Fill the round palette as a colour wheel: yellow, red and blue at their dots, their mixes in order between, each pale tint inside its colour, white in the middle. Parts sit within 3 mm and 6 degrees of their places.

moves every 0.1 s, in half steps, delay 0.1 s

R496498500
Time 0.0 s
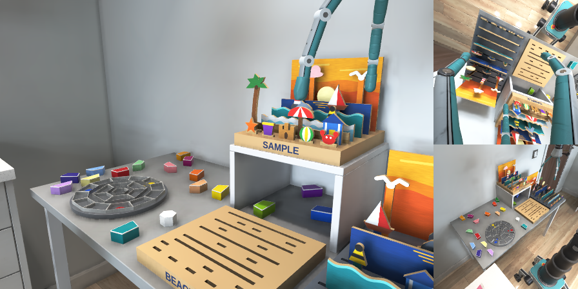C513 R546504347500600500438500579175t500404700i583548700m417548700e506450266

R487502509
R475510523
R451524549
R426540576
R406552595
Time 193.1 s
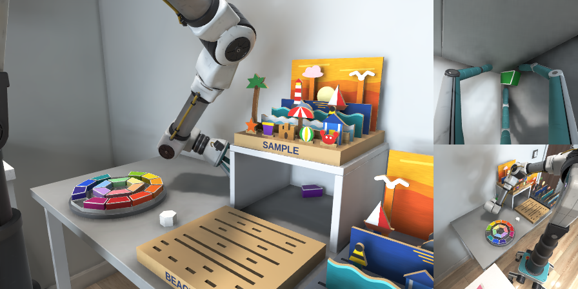C513 R536576470589544487456590507070t500458700i536521699m464521699e503480422

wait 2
Rt500503500i498499500m502499500
Rt500508500i493496500m507496500
Rt500512500i490494500m510494500
Rt500512500i490494500m510494500
Rt500512500i490494500m510494500
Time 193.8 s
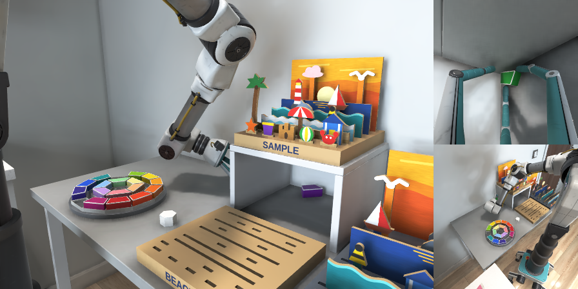C513 R536576471589544487457590506049t500470700i527515699m473515699e503480422

Rt500501500i495497500m505497500
Rt500502499i497498499m503499499
Rt500502498i495497498m505498498
Rt500505498
Rt500506499i492496498m508496498
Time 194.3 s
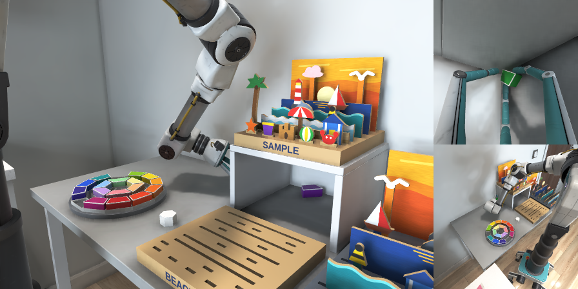C513 R536576471589544487457590506037t500477698i522511699m477513699e503480422

hold
hold
hold
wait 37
R496496498
R486490499500494502500
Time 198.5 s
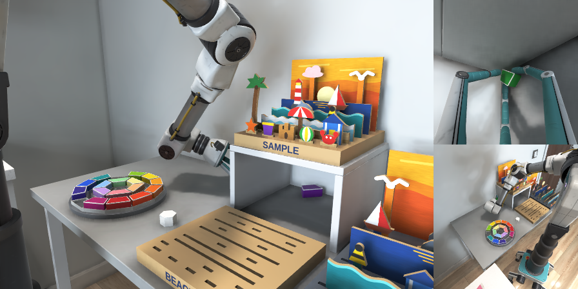C513 R536576471589544487456590506032t500481698i521510698m477511698e503480422

R470482498500486504500
R450474497500472504500
R430468494500460506500
R408464493500448504500e539476480
R394462490500438502500e537482478
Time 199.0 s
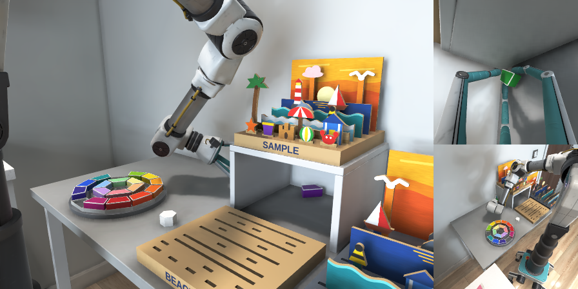C513 R528572471588547502453588499032t500481698i521510698m477511698e509474420

R391474488500434498500e528506474
R399488488502438496500e520526469
R418514489502452494500e508548468
R442532491502466494500e498558470
R466538494502480496500e494554474
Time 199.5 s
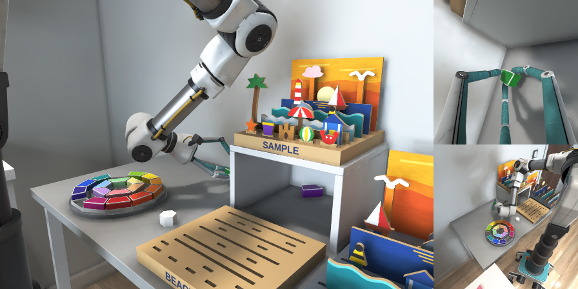C513 R508570472580546538459589480032t500481698i521510698m477511698e512480414

R484532497e495544476
R494524500e497536478
R498518500e499526482
R498510500e501516488
hold
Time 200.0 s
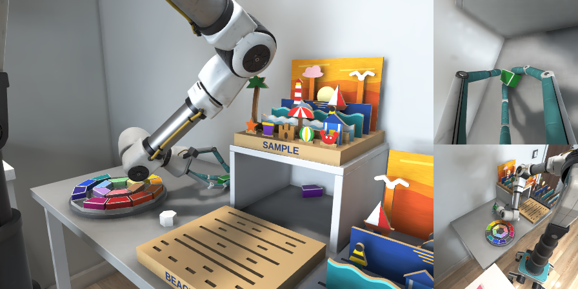C513 R505576472579544543461590479032t500481698i521510698m477511698e511487410

hold
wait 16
Rm507499499
Rt500495501i498502500m503501500
Rt500488502i505506501m496505501
Rt500484502i510508501m492508501
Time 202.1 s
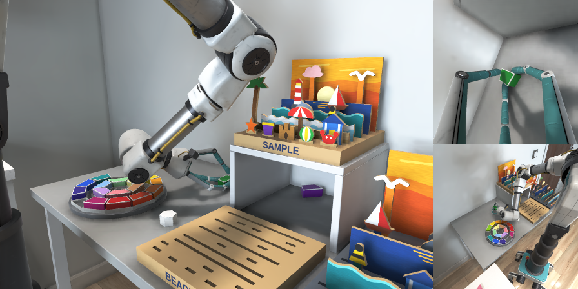C513 R505577472578544543461590479037t500475699i522511699m477511699e511487410

Rt500488501i510508501m491508501
Rm494504500
Ri502501500
hold
R498496498
R498492498e504504492
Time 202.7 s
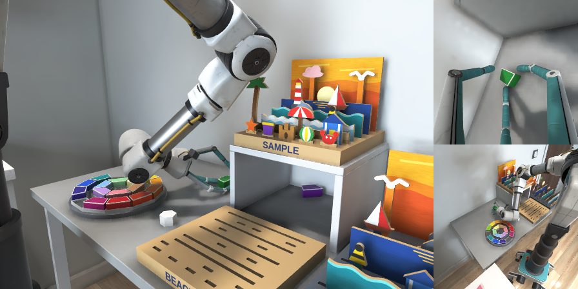C513 R505577472578544543461590479060t500464700i532518700m468518699e511487410

R498484498e509506486
R498470498e517504479
R498456498
R498454500
R498460500
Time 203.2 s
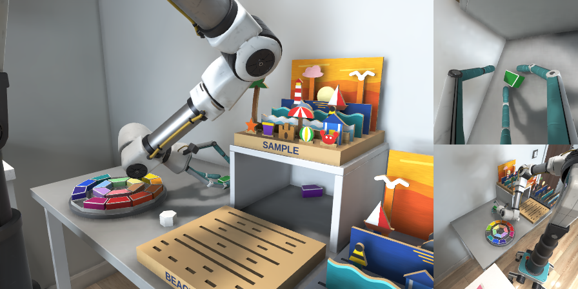C513 R505571472578545543461590479060t500464700i532518699m468518699e515487407

R498474500500500498500
hold
hold
hold
R496498500
Re497486512
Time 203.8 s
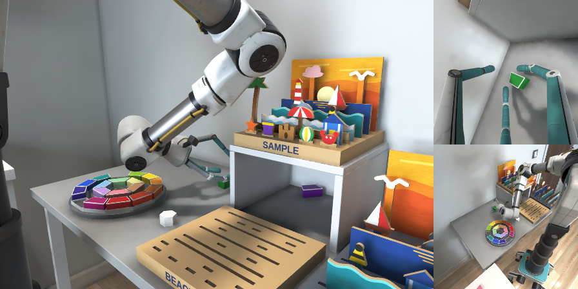C513 R505568472579544543462590479060t500464700i532518699m468518699e515485407

Re492466532
Re485446551
Re476438561
Re470432564
Re469436558
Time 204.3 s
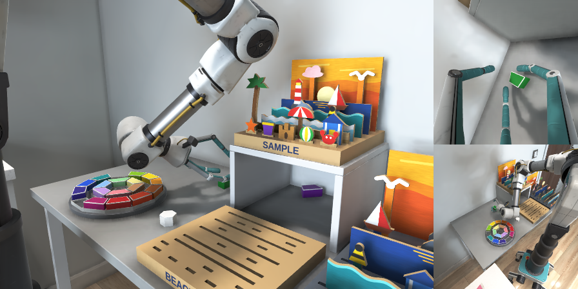C513 R505568472579544544462590479060t500464700i532518699m468518699e512476417

hold
hold
hold
hold
hold
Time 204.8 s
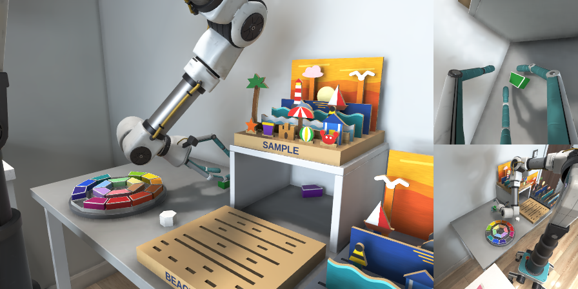C513 R505568472579544543462590479060t500464700i532518699m468518699e509471421

R500490498511510519500e534502470
R502482498522522537500e568512434
R508474498535538560500e592512405
R512468499542552573500
R512468503547564581500
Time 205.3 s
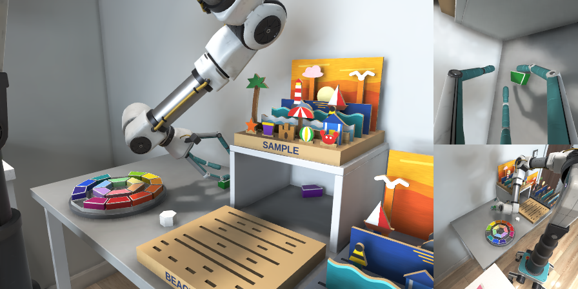C513 R506566471571559538436577501060t500464700i532518699m468518699e521472409

R510472505547574585500
R510478505543582583500
R510482507537588580500e548490425
R510484507530594576500e538490438
R510486507524600573500e531492446
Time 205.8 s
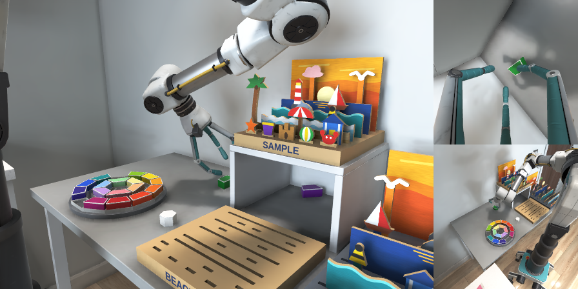C513 R507564471547585524425524562060t500464700i532518699m468518699e532471393

R510488507516604571500e525496453
R510490505510606567500e518498465
R508490504503606560500e511498477
R508492504497602552500e507498486
R506494504491588544500
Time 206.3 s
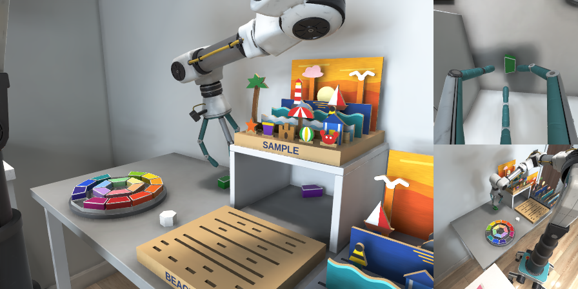C513 R507563471514599507486495599060t500464700i532518699m468518699e536470386

R504496504490570533500
R502496502493544522500
hold
hold
hold
